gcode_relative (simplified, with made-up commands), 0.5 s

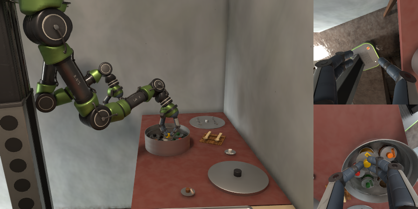R 553 -28 908, -2 -2 -100, -79 61 1, 6, tips 0 -12 144, 12 12 146, -12 11 146. L 313 249 964, -14 11 -98, 81 -56 -18, 58, tips 0 38 145, 12 -37 147, -12 -37 147. Base. Camera 196 -1204 1448, 23 92 -30, 97 -26 -3

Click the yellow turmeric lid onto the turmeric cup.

T1 G91 G1 X0.2 Y-0.5 Z-35.6 A-0.2 B0.2 C0.0 S0.0
T2 G91 G1 X0.0 Y0.0 Z0.0 A0.0 B0.0 C0.0 S58.9
